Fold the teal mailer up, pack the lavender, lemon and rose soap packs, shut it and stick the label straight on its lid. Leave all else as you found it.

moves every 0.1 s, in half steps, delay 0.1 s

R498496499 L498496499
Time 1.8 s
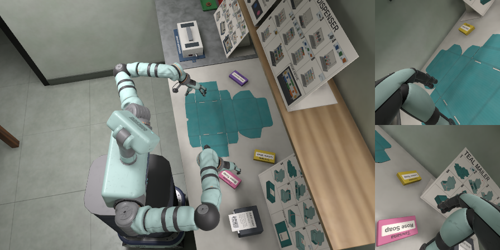C560 R531838378500600500600500497081t513490603i518589604m503590605e503766309 L495835487500600500400500503081t513510603i518411604m503411605e401803502

B499503501
R497498498 B496510503
B493519505
B490528508
B486536511
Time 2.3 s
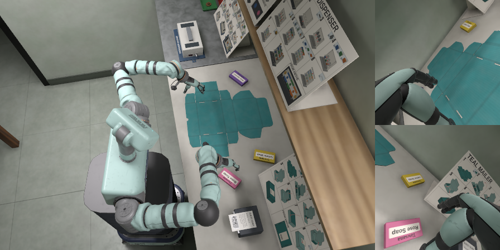C560 R529838384500600500600500499081t513490603i518589604m503590605e502765315 L492834493500600500400500501081t513510603i518411604m503411605e398803506

B483544513
B480550515
L497498500 B478555516
B478559517
B477561518
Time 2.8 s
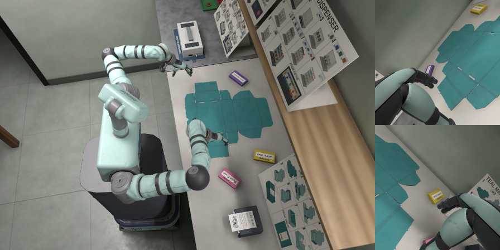C560 R518838419500600500600500504081t513490603i518589604m503590605e496765345 L474835525500600500400500496081t513510603i518411604m503411605e381803531

B476561518
B476561518
B477558518
B479554516
B481550514
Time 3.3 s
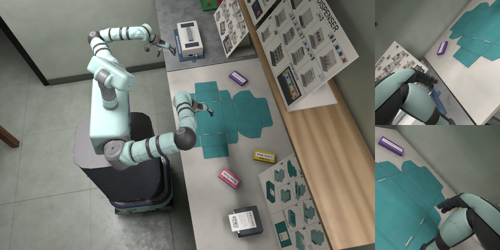C560 R501838460500600500599500511081t513490603i518589604m503590605e485765384 L451835563500600500401500489081t513510603i518411604m503411605e358803562

B483543513
B486535511
B490527508
B493518505
B497509502
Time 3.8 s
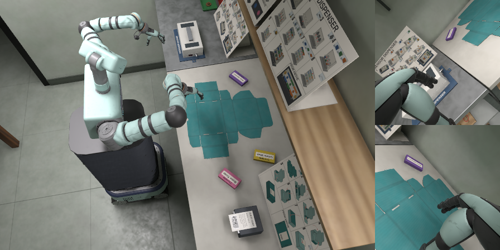C560 R490838484500600500599500515081t513490603i518589604m503590605e476766409 L435835585500600500401500485081t513510603i518411604m503411605e341802582

hold
hold
hold
hold
hold
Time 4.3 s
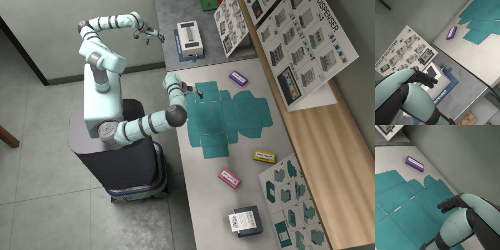C560 R490838484500600500599500515081t513490603i518589604m503590605e475766412 L435835585500600500401500485081t513510603i518411604m503411605e339803584

R497496500
hold
hold
hold
hold
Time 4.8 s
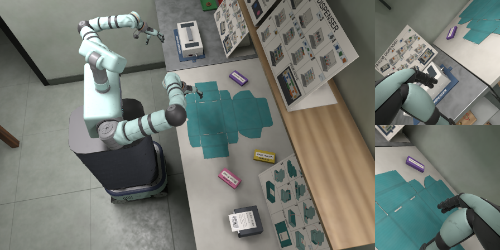C560 R490838485500600500599500515081t513490603i518589604m503590605e475766412 L435835585500600500401500485081t513510603i518411604m503411605e339803584

R496498499502500501500
R490502503505502507500
R483508509509504515500e504512501
R475514516514506524500e506516499
R463516524522508533500e509524492
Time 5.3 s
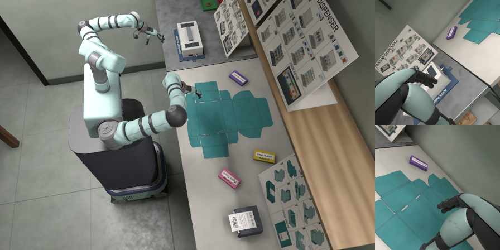C560 R487840487492600505599508514081t513490603i518589604m503590605e475767412 L435835585500600500401500485081t513510603i518411604m503411605e339803584

R451516533529512543500e510530490
R444510540536518554500e511534486
R439500549543524565500e512542481
R440484557549532574500e513554480
R447462565553540582500e512556479
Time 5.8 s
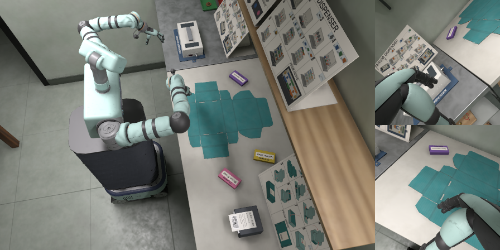C560 R471842500450577540585552507081t513490603i518589604m503590605e478775409 L435835585500600500401500485081t513510603i518411604m503411605e339803583

R463440567558548591500e510562475
R491418564562556599500e508568471
R526404554564564606500e505572468
R571398536564572613500e500576467
R618404509563580621500e496580463
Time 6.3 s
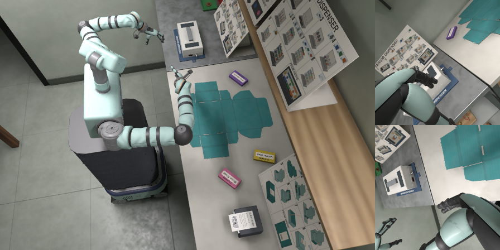C560 R470819519456487589517596523081t513490603i518589604m503590605e480791402 L435835585500600500401500485081t513510603i518411604m503411605e339803583

R660428478564586626500e490584464
R689466440564590629500e486584463
R701512399560594628500e481580462
R696556364558594627500e477574461
R670590338556594620500e473566463
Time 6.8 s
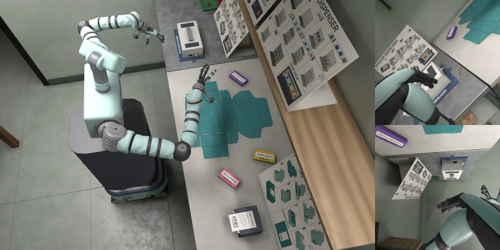C560 R522809503575459552467545583081t513490603i518589604m503590605e478811392 L435835585500600500401500485081t513510603i518411604m503411605e339803583

R631606326551592614500e474554465
R593610326547588605500
R554600337542580596500
R524582353539570586500
R500562373537562580500
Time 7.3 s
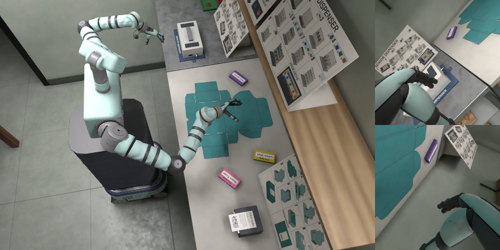C560 R551841456586547477529494596081t513490603i518589604m503590605e471824381 L435835585500600500401500485081t513510603i518411604m503411605e339803583

R483544392534554573500e487506475
R471530411532544566500e489506476
R464518429529534561500e490500477
R462508442526528554500e490498480
R460500454524524547500e491498483
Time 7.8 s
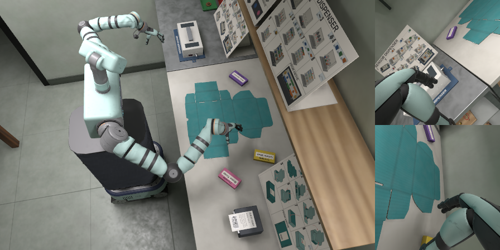C560 R543852430527593474568500573081t513490603i518589604m503590605e467826373 L435835585500600500401500485081t513510603i518411604m503411605e339803583

R461496462519518540500e492498484
R468492470515512532500e494498488
R473490476513508525500e496498489
R478490483510506520500e498498493
R486492489507504513500
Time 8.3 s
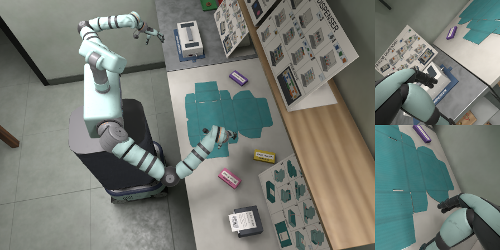C560 R533852422494599489576512564081t513490603i518589604m503590605e464825368 L435835585500600500401500485081t513510603i518411604m503411605e339803583

R492494494
hold
hold
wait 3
R497494498
hold
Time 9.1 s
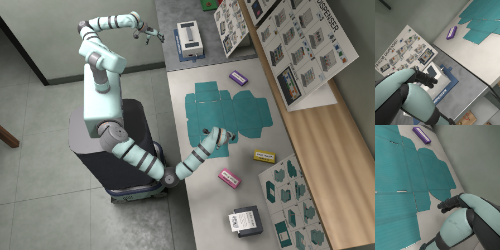C560 R532851422490599491576514564081t513490603i518589604m503590605e464825367 L435835585500600500401500485081t513510603i518411604m503411605e339803583

hold
hold
Le502508501
Le509530502
Le513552500
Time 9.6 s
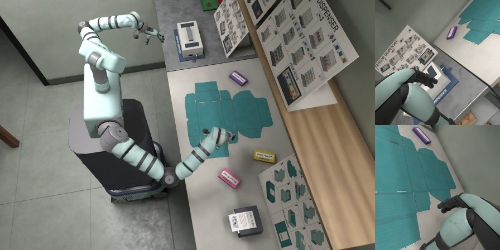C560 R532851421490599491576514564081t513490603i518589604m503590605e464825367 L435835585500600500401500485081t513510603i518411604m503411605e339804583

Le518556499
R504510498t500504501i500496501m500495500 L512500491500502500500e529546505
R521544499t500510501i500490501m500490500 L547514473500510503500e559512526
R534566502t500511501i500488501m500488500 L577522456502518504500e580482540
R533572503t500513500i500488500m500488500 L588526452502520504500
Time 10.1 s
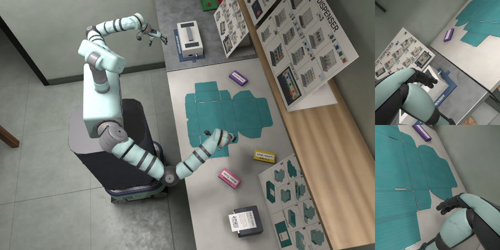C560 R535858422489599491576514564073t513496605i518582606m503583605e464827369 L442837581498600500401498490081t513510603i518411604m503411605e347814586

R524564501500500500500t500511500i500489500m500488500 L589524451500520503500
R511554499t500512500i500489500m500488500 L585524450499520502500e596466527
R504544498t500513500i500489500m500488500 L583524453500520500500e600484518
R500534497t500507500i500497500m500498500 L581522455500518500500e606510507
R500526497t500499500i500499500m500499500 L584524454499518502500e609538497
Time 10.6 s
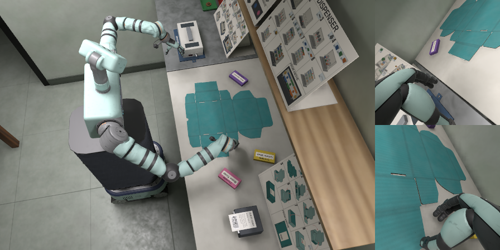C560 R540874422489599491576515564038t513514605i518564606m503565605e464832375 L467846569494600502401494509081t513510603i518411604m503410605e374806594

R500516500t500502500i500496500m500496500 L588524452502520501500e607552487
R498512499t500509498i500492498m500496499 L587526451502520501500e607562474
R497508498t502525494i500484496m500492498 L588524449499520502500
Rt503535486i499476492m500488496 L589524448500520500500
Rt502524491i499484495m500490498 L588526449502520501500
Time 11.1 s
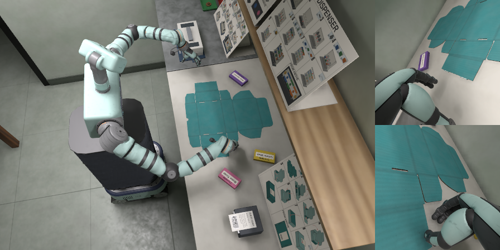C560 R540877422490599491576514564014t514529602i518553603m504559603e463834376 L491853556491600503404490527081t513510603i518411604m503410605e403818590

Rt499483505i501512504m500505503 L585526450502520501500
Rt499477507m500510504 L585524450502520501500
Rm500513504 L584526451502518501500
Ri501511502m500510503 L580530456500516500500
Ri500510502m500509503 L568536465500514500500
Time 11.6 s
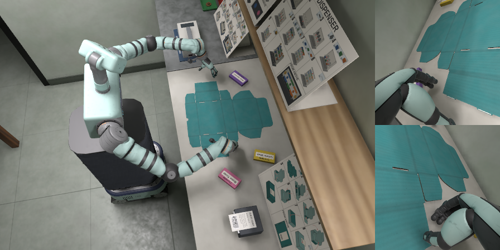C560 R540877422490599491576514564025t513520604i518555604m504559604e463834376 L515861543488599506411486545081t513510603i518411604m503410605e429825574

Ri500510501 L543546478500508500500
Ri500509501 L520550490501504498500
Ri500509501 L508544499
Rm499508502 L503534500
Ri500507501 L500526500
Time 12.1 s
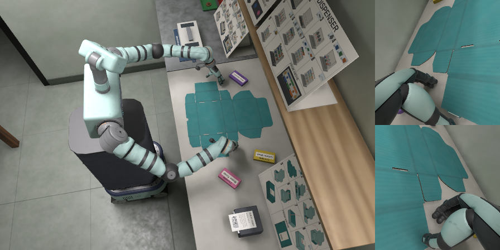C560 R540877422490599491576513564030t513518604i518560605m504560605e463834376 L524873539488599507414486550081t513510603i518411604m503410605e439829562

L500516500
L500506500
hold
Rm500506501
Rm500505501
R497506500 L496502502m500499500
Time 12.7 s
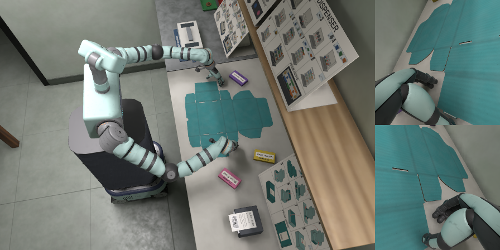C560 R540877422490599491576513564032t513518604i518561605m503562605e463834376 L524876539489599507414487550081t513510603i518411604m503411605e438830561

R487506500 L487502500
R478504498i501505501 L480500500m500499501
R476506499m500502501 L476500499
R476506499i501500500m500499501 L476500499m501502501
R477506497i501498500 L474500497m501504501
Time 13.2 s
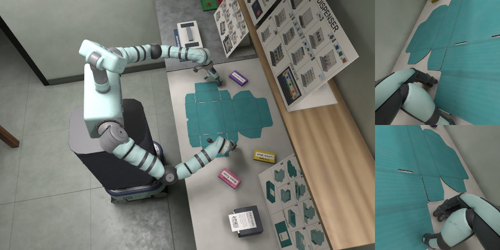C560 R537876422490599492576513564036t513518604i518567606m503566606e461835373 L520876539489599507414487550081t513510603i518411604m503407605e435831564

R477506497i501496500m501497500 L472502496500498503500m501505501
R472506496498498503500i500496500m501497500 L467502497
R469506494498496503500i500495500m501497500 L461500495500498503500m501505501
R469506494i500495500m500497500 L461500495500498503500
R471506495500496503500i500494499m500498499 L461502495500498503500
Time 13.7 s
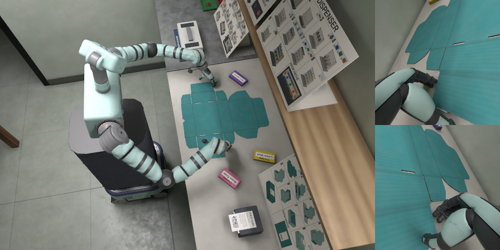C560 R530877421490599491575513565033t513518604i518564606m504562606e458837369 L512876538489599507413487548081t513510603i518410604m504410605e429833569

R471506495 L461502495500496503500
R471504495 L461502495
R471504495499498502500i500498500 L460502496499498504500i500501501
R470502497499496502500m499501500 L460502496499498504500e476508511
R470502497 L460502496500498503500e475508509
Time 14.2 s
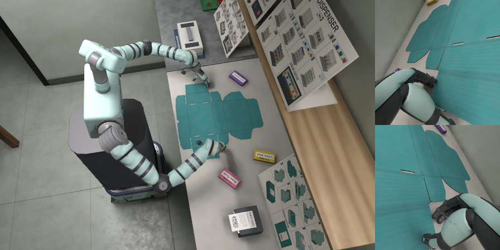C560 R523877420490599492573513567029t513518604i518559605m504560605e454838364 L502876536489599506412487546081t513510603i518411604m504411605e421834574

R474502495499498502500 L464502494500498503500e480504510
R480502497i500501500 L472502496500498503500
R490498497499498502500 L484496498
R501482498i500502501 L499482502i501499500
R503464510m501500501 L507464491m499500500
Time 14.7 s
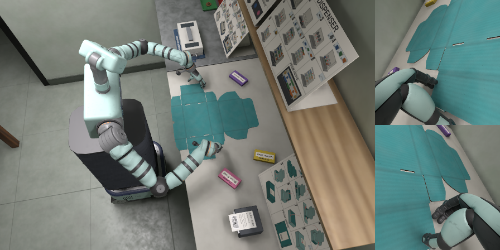C560 R519877419490599491572514568030t513518604i518559605m503561605e451839361 L496875535488599506411487544081t513510603i518413605m504412606e416835577

R490448533502500497500m501500500 L507448462499504502500i500498499m499498499
R467446548506500492500e505500507 L506448434496512502500
R443464550513502487500 L507464419490520503500
R426482546516502482500 L508482409486526505500
R417492544519502479500 L508494405483530505500
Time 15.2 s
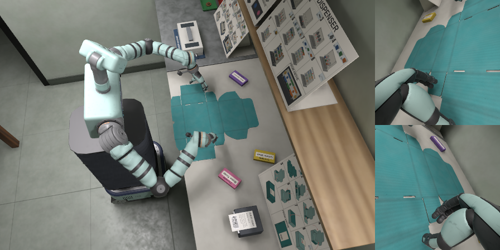C560 R511866430498600497574503568030t513518604i518561606m504561605e451838360 L499865520487599503417487555081t513511603i518411604m503411605e425831574

R411498545522502479500 L508498405483532505500
R409500545523502477500e424562504 L507500404483532505500e544520438
R409500545521504476500e415566515 L508500402482532504500
R411500545521504476500e410564521 L508500405483532502500
R411500545520502478500e401558526 L506504411486528502500
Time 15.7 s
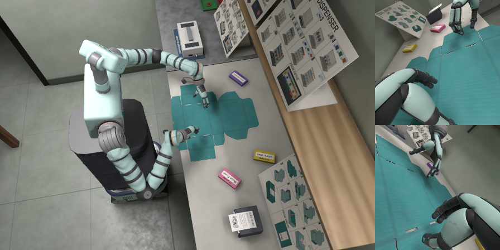C560 R487865443520597516573474563030t513518604i518561606m504561605e431853359 L501865493481598492439494579081t513511603i518411604m503410605e437835558

R411502545520502478500e393550530 L507512419488522503500
R417506547519502479500 L506522431492514501500
R427514547515502484500 L504532442496508499500
R440524547510500490500 L505530458
R455534548505500494500 L502516481
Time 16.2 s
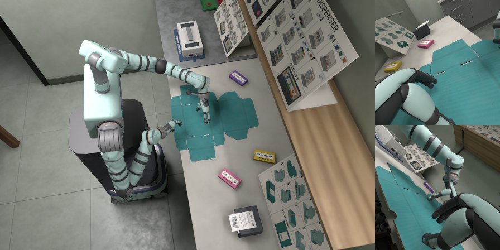C560 R466867456538587531568451555030t513518604i518560606m504561605e403866368 L503871473477597488453500588081t513511603i518411604m503410605e445838541

R468534541
R483518522 L499498502500500500500
hold
hold
hold
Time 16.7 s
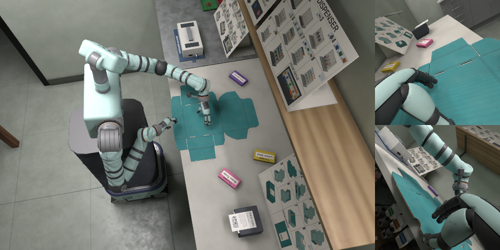C560 R460873463540586532567449554030t513518604i518560606m504561605e393868374 L504873471477597488453500588081t513511603i518411604m503410605e445839539

hold
L496496502
L496494502
hold
hold
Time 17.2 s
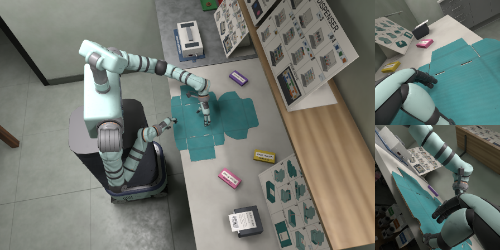C560 R461873463539586532567449554030t513518604i518560606m504561605e393868374 L503873471477597488453500588081t513511603i518411604m503410605e445839539

R499506502501502498500 L497508500500502500500
R499516504502504497500 L496520499500504500500
R499518504504506495500 L496520499
R499516504504506495500 L497514500
R503510502 L497512500
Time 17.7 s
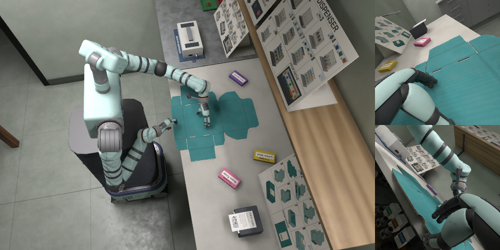C560 R461877464543584533567446551030t513518604i518560606m504561605e390868375 L503876471477597488454500589081t513511603i518411604m503411605e444840538

R509506502 L497516500m500500501
R514502501 L498516499
R517498501 L498514499503502502500m499501502
R514492501
R510484500 Lm498501503
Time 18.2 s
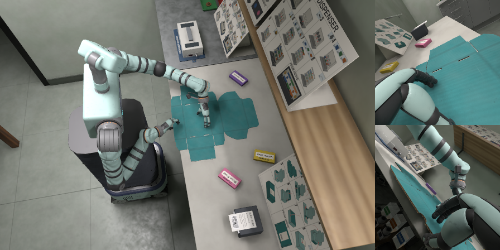C560 R464878465543584533567446550030t513518604i518560606m504561605e391869377 L504877471479597486454503589081t513511603i518411604m505410604e443841538

R511480499500502500500
R516476500500504500500
R517472501500506500500t499504500 Lm498500502
R520466500500508500500e514508524 Lm498500502
R523464500500512500500t497509499e512508530 Lm498501502
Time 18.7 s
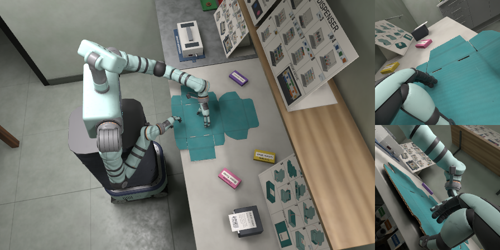C560 R467872465544584531569446548037t515511605i518560606m504561605e394870380 L504877471479597485454504589081t513511603i518411604m504409605e443841538

R526466500500514500500t496512499e510510539 Lm498502502
R532468502498514499500t495514498e516510541 Lm499503502
R539472502498514499500t495515498e531508535
R544476502501514498500t496514498e544504525
R547482501501514498500t497513498e551502519 Lt502501500m500504502
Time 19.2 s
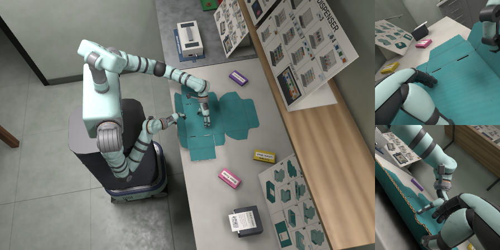C560 R475864465548584525575446539033t513515604i518560606m504561605e399872389 L504876471479597486454503589081t512510603i518411604m503408605e444841538

R549490503500516497500t498513498e550500517
R549496503501516496500e546498513 Lm500505502
R544504502501516496500e542496505
R537510501501514496500t499508499e538494500
R533512500501510496500t500507499e536494493 Lt499500500m499506502
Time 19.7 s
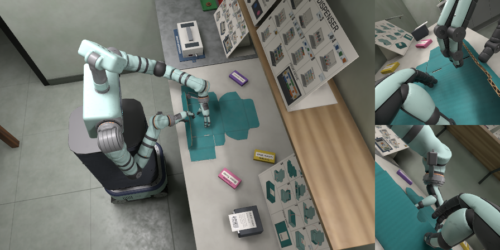C560 R487864466553583519578444527027t511521604i518560606m504561605e411872393 L504877471480597485454504589081t514511603i518411604m504408605e443841538

R528516499501506498500t500505499e528494494
R521516499
R517516498t501502499 Lm499507501
R516518500t501501500
R517518501 Lm501508502
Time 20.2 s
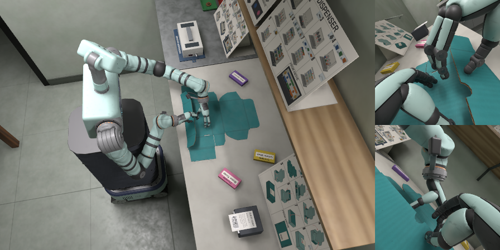C560 R491867467554582517579443524024t512524603i518560606m504561605e417871392 L503877471480597485454504589081t513511603i518411604m502407604e443841538

Rt501497501 Lm502509503
Rt501496501 Lm502510503
Rt502495502
Rt502494502 Lm502511503
Rt502493502
R511514499t503492502 Lm502512503
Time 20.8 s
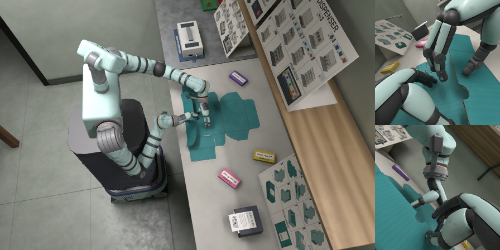C560 R492867467554582517579443524024t511524603i518560606m504561605e417871392 L503877471480597486454503589081t513511603i518411604m502408604e443841538

Rt503491502 Lm503512503
Rt503490502 Lm503513503
Rt503489503
Rt503488503 Lm502514503
Rt503487503 Lm502514503
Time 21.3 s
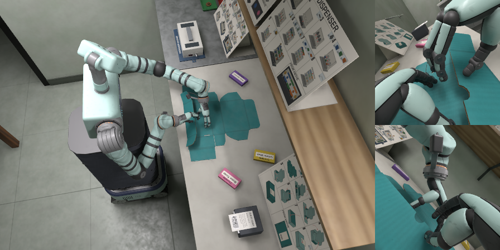C560 R492867467554582517579443524025t512523603i518560606m504561605e417871392 L504877471480597486454503589081t513511603i518411604m503408605e443841538

Rt503486502
Rt503485502 Lm502514503
Lm502515503
Rt503484501
Rt504483501 Lm503515503
Rt504482501 Lm503516503
Rt504482501
Rt504481501 Lm502516503
Rt504480501
hold
Rt504479501
hold
Rt504478501 Lm501516502
hold
Rt503478500
hold
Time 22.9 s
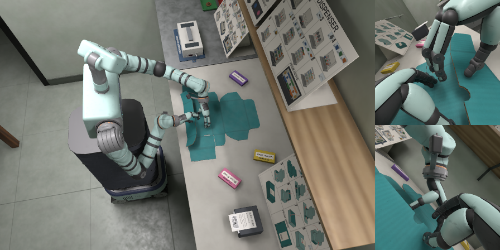C560 R493867467554582517579443524029t513520604i518560606m504561605e418871392 L504877471480597485454504589081t513511603i518411604m504410605e443841538

Rt503478500
Lm500516502
hold
Rt502482501
hold
Rt501484501
Rt501485501
Rt501486500
Rt500487500
hold
Rt500488501
hold
Rt500489501
Rt499489501
Rt499490501
Lm501517502
Rt499491501
hold
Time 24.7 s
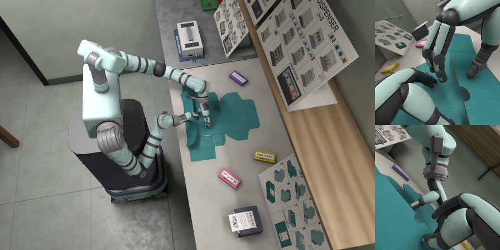C560 R492867467554583517579444524031t513517605i518560606m504561605e417871393 L504877471480597485454504589081t513511603i518411604m503410605e444841538

hold
hold
Rt499492500
hold
Rt498492500
hold
Rt498493501
hold
Rt498494501
hold
Rt498494501
Rt498495501
hold
hold
Rt498495501
Rt498496501
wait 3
Rt498496501e510496487
Re547484466
R510514500e584464444
